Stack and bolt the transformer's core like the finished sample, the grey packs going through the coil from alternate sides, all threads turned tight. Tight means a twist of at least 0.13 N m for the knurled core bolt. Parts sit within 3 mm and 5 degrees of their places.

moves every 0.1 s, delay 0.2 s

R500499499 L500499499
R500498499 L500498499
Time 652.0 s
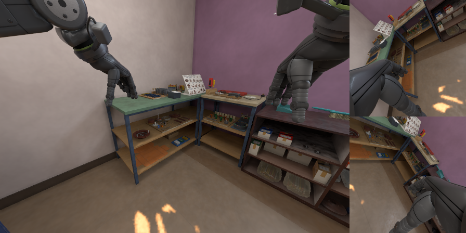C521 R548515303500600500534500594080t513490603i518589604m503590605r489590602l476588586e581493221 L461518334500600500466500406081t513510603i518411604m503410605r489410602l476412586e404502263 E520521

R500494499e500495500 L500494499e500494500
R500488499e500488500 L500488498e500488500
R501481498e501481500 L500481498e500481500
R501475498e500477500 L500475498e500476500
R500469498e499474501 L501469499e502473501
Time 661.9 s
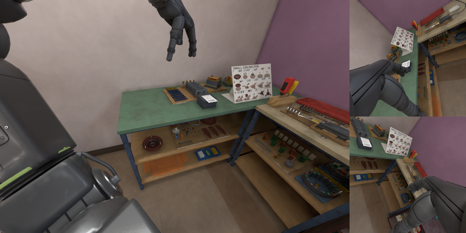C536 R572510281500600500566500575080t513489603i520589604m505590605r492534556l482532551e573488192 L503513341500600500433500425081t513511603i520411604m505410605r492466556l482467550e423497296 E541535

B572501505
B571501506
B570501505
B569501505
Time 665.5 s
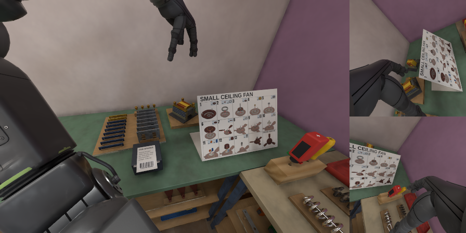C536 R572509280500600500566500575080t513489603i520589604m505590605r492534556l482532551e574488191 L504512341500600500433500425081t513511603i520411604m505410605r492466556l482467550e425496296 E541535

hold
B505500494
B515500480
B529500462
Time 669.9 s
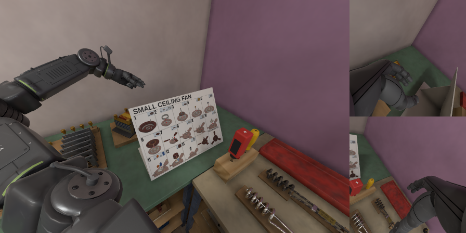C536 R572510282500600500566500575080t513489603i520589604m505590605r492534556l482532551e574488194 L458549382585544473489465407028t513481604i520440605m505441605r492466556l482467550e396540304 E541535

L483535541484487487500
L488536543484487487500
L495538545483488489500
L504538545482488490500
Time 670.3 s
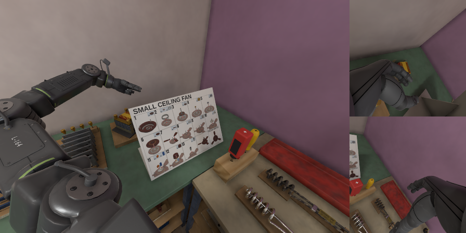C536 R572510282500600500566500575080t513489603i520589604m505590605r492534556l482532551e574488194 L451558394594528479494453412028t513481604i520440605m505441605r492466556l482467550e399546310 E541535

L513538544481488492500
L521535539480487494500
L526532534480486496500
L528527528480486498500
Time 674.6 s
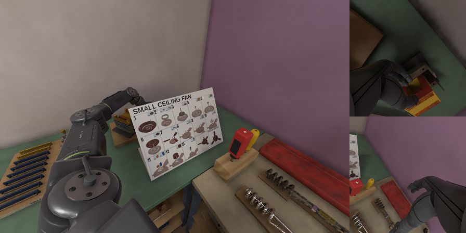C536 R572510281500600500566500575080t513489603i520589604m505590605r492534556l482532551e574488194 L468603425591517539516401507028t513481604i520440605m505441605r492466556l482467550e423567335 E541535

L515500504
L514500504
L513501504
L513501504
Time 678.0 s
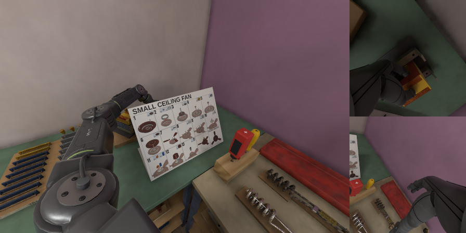C536 R572509281500600500566500575080t513489603i520589604m505590605r492534556l482532551e574488192 L480601427591519538517402508010t513468603i525446607m504445607r492466551l482467545e430566337 E541535

L502481499t503484492i493526491r500499498
L501482498l500499499
L500480497t503486493
Lr500499499
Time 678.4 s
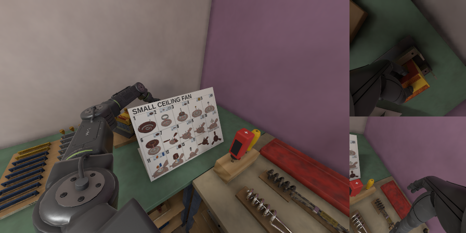C536 R572509281500600500566500575080t513489603i520589604m505590605r492534556l482532551e574488191 L480598427591518538517402508009t513461600i523439608m504439609r492466549l482466543e430565337 E541535

hold
L501492498501500500500
Lr499499499
hold
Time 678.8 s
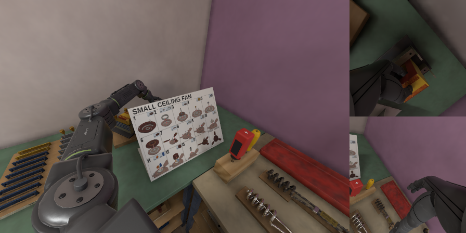C536 R572509281500600500566500575080t513489603i520589604m505590605r492534556l482532551e574488192 L480595427591518539516402507010t512460600i520438608m503437609r492465548l482465543e430564337 E541535

hold
R502497496e499496500 L501489497e498495499
R502491496e499489500 L500483497e498489499
R502483497e499481500 L500475497e498480499
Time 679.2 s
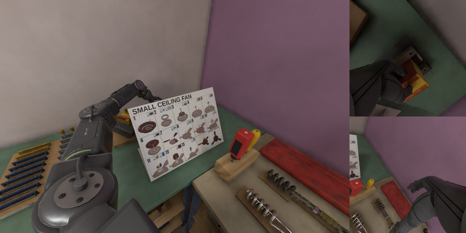C536 R572509281500600500566500575080t513489603i520589604m505590605r492534556l482532551e574488191 L480595427590518539517402507010t512460600i520438608m503437609r491464547l482465543e430564337 E541535

R502475497e498475501 L500468497e499474500
R502469496e498472502 L501461497e499471500
R502468496e498472502 L501461497e499470500
R502470496e498472502 L502463497500500499500e499471500
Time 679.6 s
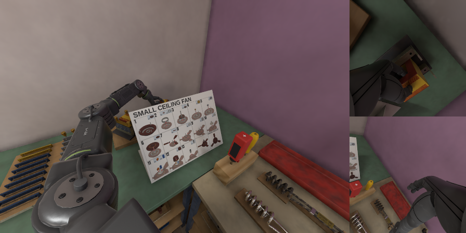C536 R572509281500600500566500575080t513489603i520589604m505590605r492534556l482532551e574488191 L480594427590518539517402507010t512460600i520438608m503437609r491464547l482465543e430564337 E541535

R502473497e498473501 L501467497e499472500
R502476497e499473500 L501469498e499473500
R502475497e499473500 L501468498e499472500
R502475496e499473500 L501467497t503488493e499472499
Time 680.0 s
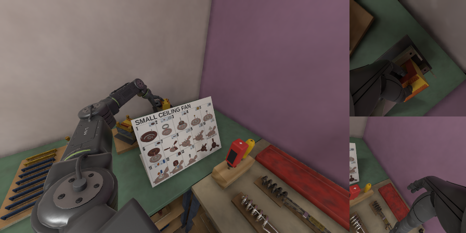C536 R572508281500600500566500575080t513489603i520589604m505590605r492534556l482532551e574488192 L480593427591518539516402507010t512460600i520438608m503437609r491464547l482465543e430564337 E541535

R503474496e499473501 L501466497e498472499
R503474496e499473500 L501467497e498473499
R502475496e499473500 L501468497e499473499
R502475497e499473500 L501469497e499473499
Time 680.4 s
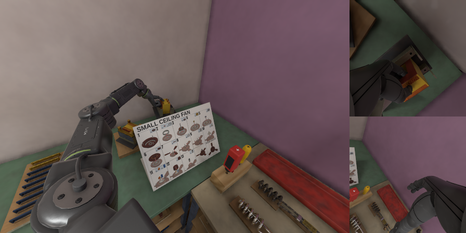C536 R572508281500600500566500575080t513489603i520589604m505590605r492534556l482532551e574488192 L480593427591518539516402507010t512459600i520438608m503437609r491464547l482465543e430563337 E541535

R502479497e499473499 L501472497e499474499
R502485497e500477499 L501477497e498478499
R502492496
hold
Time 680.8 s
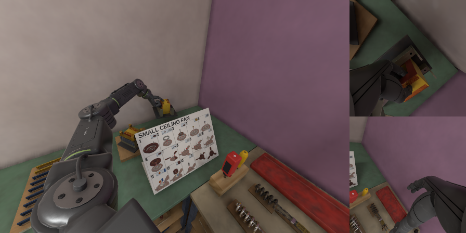C536 R572508281500600500566500575080t513489603i520589604m505590605r492534556l482532551e574488192 L480594427591518539516402507010t512460600i520438608m503437609r491464547l482465543e430564337 E541535

hold
hold
hold
hold
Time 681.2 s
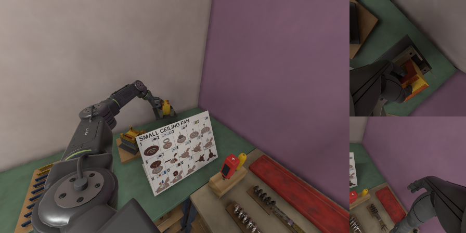C536 R572510281500600500566500575080t513489603i520589604m505590605r492534556l482532551e574488191 L480595427591518539516402507010t512459600i520438608m503437609r491464547l482465543e430564337 E541535

L503487493501502500500
L506482489500504500500
L509477483500506499500
L512476479500508499500
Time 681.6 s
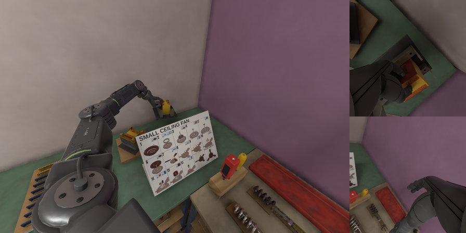C536 R572510281500600500566500575080t513489603i520589604m505590605r492534556l482532551e574488191 L480595427591518539516402507010t512459600i520438608m503437609r491464547l482465543e430564336 E541535

L512479479500508499500
L510482483501507500500
L506487489m501529487
hold
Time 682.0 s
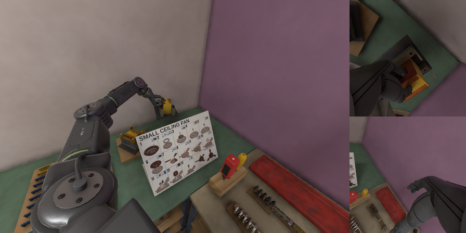C536 R572510281500600500566500575080t513489603i520589604m505590605r492534556l482532551e574488191 L483589421593517531517402506010t512459600i520438608m503437609r491464547l482465543e427563335 E541535

L501493497500501499500
L501493497
hold
hold
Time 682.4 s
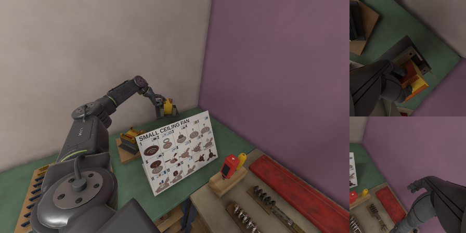C536 R572510281500600500566500575080t513489603i520589604m505590605r492534556l482532551e574488192 L484588419594518528517402505010t512459600i519438608m502437609r491464547l482465543e426562335 E541535

B498500504
B493500514
B485499529
B477499545
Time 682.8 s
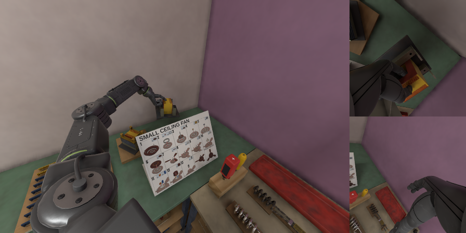C536 R572510281500600500566500575080t513489603i520589604m505590605r492534556l482532551e574488191 L484588419595517527517402505009t512459600i519438608m502437609r491464547l482465543e426562335 E541535

R497499493 B471498558
L495492494 B466497567
B463497572
B462497574
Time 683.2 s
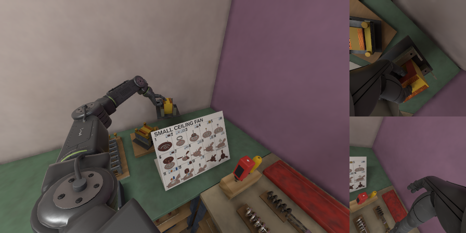C536 R572510281500600500566500575080t513489603i520589604m505590605r492534556l482532551e573488191 L484588419595517527516401505009t512459600i519438608m502437609r491464547l482465543e425562334 E541535

B464497572
B467497567
B471498558
B477498545
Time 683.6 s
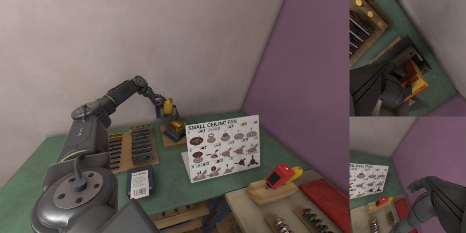C536 R572510280500600500566500575080t513489603i520589604m505590605r492534556l482532551e575488189 L485588419595517527517401505010t512459600i519437608m502437609r491464547l482465543e427562334 E541535

B484499530
B493499515
B498502508
B499506513
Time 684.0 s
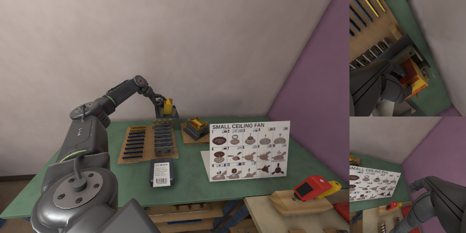C536 R573509279500600500566500575080t513489603i520589604m505590605r492534556l482532551e577488188 L485588418595517527517402505010t512459600i519437608m502436609r491464547l482465543e426562332 E541535

B498511525
B496516539
B494521550
L492491493 B493525559
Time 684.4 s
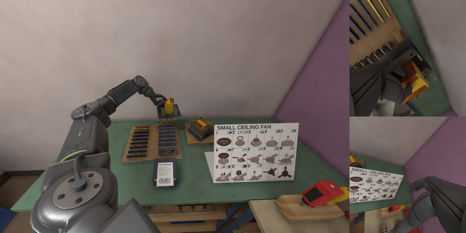C536 R573510280499600500566501575080t513489603i520589604m505590605r492534556l482532551e573488189 L485588418595517527517402505009t512459599i519437608m502437609r491464547l482465543e424562333 E541535

B492528566
B491531573
B491533578
L499492495500500500500 B490533581
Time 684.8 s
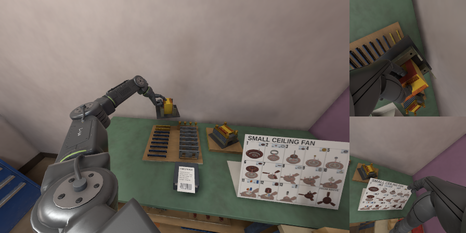C536 R573510279500600500566500575080t513489603i520589604m505590605r492534556l482532551e575488188 L485588418595517527516401505009t512459599i519437608m502437609r491464547l482465543e426562333 E541535

B490534582
L498491493 B490534581
B491533578
B491530574
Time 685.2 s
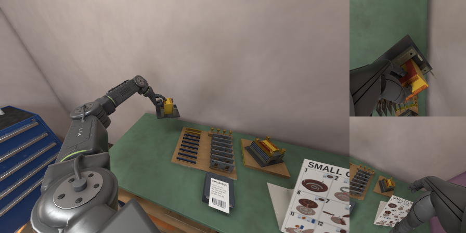C536 R573510279500600499566501575080t513489603i520589604m505590605r492534556l482532551e575488187 L485588418595518527517402505010t512459599i519437608m502436609r491464547l482465543e425562332 E541535

B492528568
B493525560
B494521550
L502491494 B495516539
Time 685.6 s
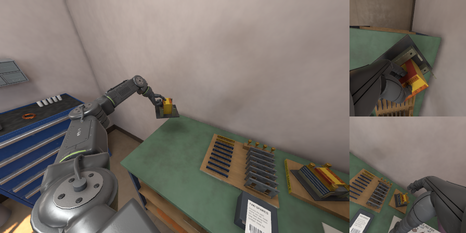C536 R572510279500600499566500575080t513489603i520589604m505590605r492534556l482532551e573488187 L484588417595518527517402505010t512459599i519437608m502436609r491464547l482465543e424561332 E541535

B497512527
B499507515
hold
hold
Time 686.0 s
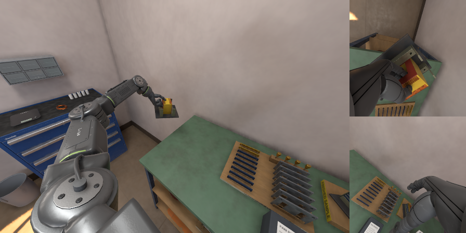C536 R572510279500600499566500575080t513489603i520589604m505590605r492534556l482532551e575488187 L484588417595518527517402505010t512459599i519437608m502436609r491464547l482465543e425561332 E541535

hold
hold
hold
hold
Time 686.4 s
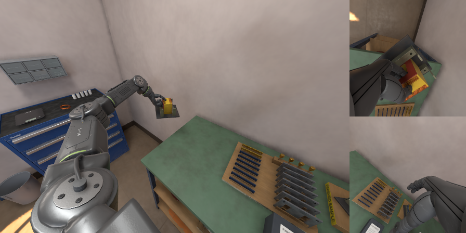C536 R572510279500600500566500575080t513489603i520589604m505590605r492534556l482532551e573488188 L484588418595518527517402505010t512459599i519437608m502436609r491464547l482465543e424561332 E541535

hold
hold
hold
hold
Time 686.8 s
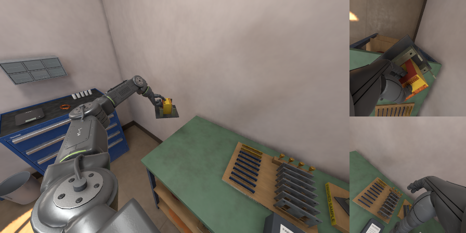C536 R571510279500600500566500575080t513489603i520589604m505590605r492534556l482532551e573488188 L483588418595518527517402505010t512459599i519437608m502436609r491464547l482465543e424561332 E541535

hold
hold
L501496489500501500500
L505501483500503500500
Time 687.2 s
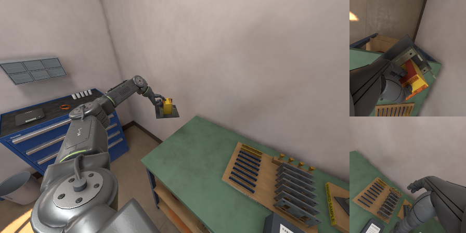C536 R572510279500600500566500575080t513489603i520589604m505590605r492534556l482532551e573488188 L483588418595518527517402505010t512459599i519437608m502436609r491464547l482465543e424561332 E541535

L510509474500505500500
L513514467500507499500
L515518461500508499500
L516521459500509499500
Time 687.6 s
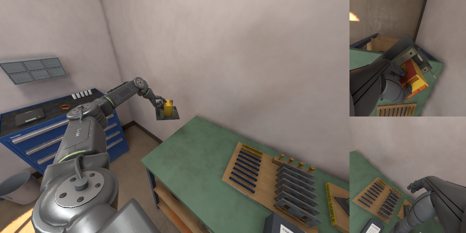C536 R572510279500600500566500575080t513489603i520589604m505590605r492534556l482532551e573488188 L485591414595518525518402505010t512459599i519437608m502436609r491464547l482465543e422562331 E541535

L517522458500509499500
L517523458500509500500
L517522458500509500500
L517522458500510500500
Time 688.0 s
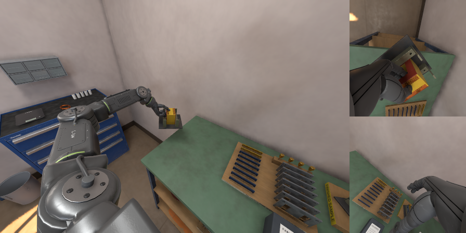C536 R572510279500600500566500575080t513489603i520589604m505590605r492534556l482532551e573488188 L491600403597518515517402503010t512459599i519437608m502436609r491464547l482465543e416562328 E541535

L517522457500510499500
L517522457500509500500
L517521457500508500500
L517520456500508500500
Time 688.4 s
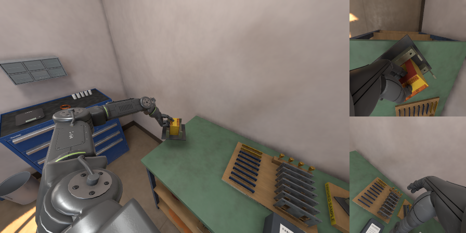C536 R572510280500600500566500575080t513489603i520589604m505590605r492534556l482532551e573488189 L496609391598518506518402501010t512459599i519437608m502436609r491464547l482465543e414563326 E541535

L517518455500508499500
L517516455500507499500
L516513457500507499500
L514511461500506500500
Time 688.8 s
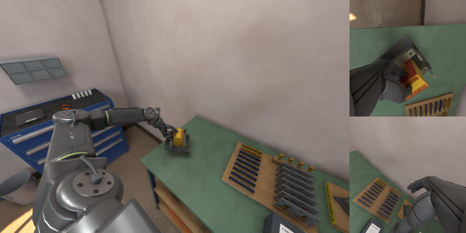C536 R571510280500600500566500575080t513489603i520589604m505590605r492534556l482532551e573488189 L503620376598518496518402499010t512459599i519437608m502436609r491464547l482465543e413564325 E541535

L511506469500505500500
L508503477500504500500
L504499485
hold
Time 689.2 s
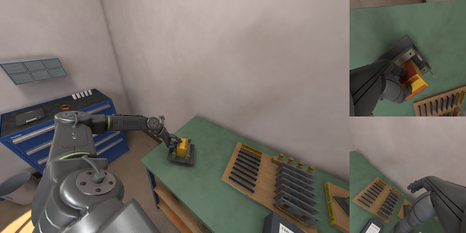C536 R571510280500600500566500575080t513489603i520589604m505590605r492534556l482532551e572488189 L507625364598517490517402498010t512459599i519437608m502436609r491464547l482465543e412565325 E541535

hold
hold
hold
L499497497
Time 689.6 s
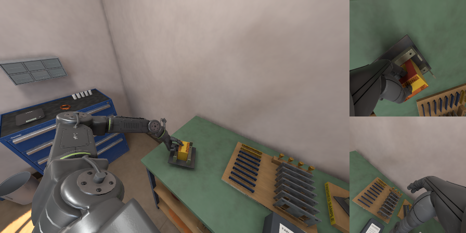C536 R571510280500600500566500575080t513489603i520589604m505590605r492534556l482532551e572488189 L509627360598517487517402498010t512459599i519437608m502436609r491464547l482465543e413565325 E541535

L499501497
L499505497
L499506497
L499504497
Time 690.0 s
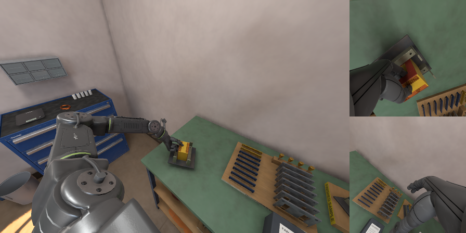C536 R571510280500600500566500575080t513489603i520589604m505590605r492534556l482532551e573488189 L509629360598517487517402498010t512459599i519437608m502436609r491464547l482465543e413566326 E541535

L499503497
L499501497
L499501497
L500500497
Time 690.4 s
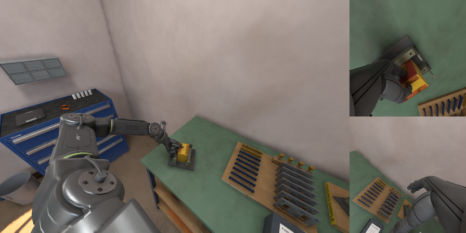C536 R571510280500600500566500575080t513489603i520589604m505590605r492534556l482532551e572488189 L509632360598517487517402498010t512459599i519437608m502436609r491464547l482465543e414567326 E541535

L500501497m502529488
L500501497
L500502497
L501504498
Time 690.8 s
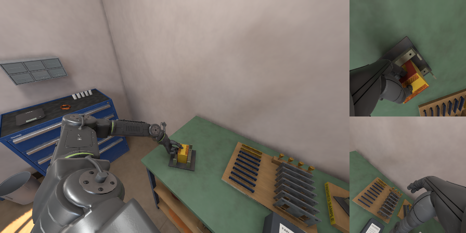C536 R571510280500600500566500575080t513489603i520589604m505590605r492534556l482532551e573488190 L509634360598517487517401498009t513460600i519438608m504438609r491464547l482465543e415568326 E541535

L501504498
L501504497t502484492i498524492m495523489
hold
Li497521493m496520491
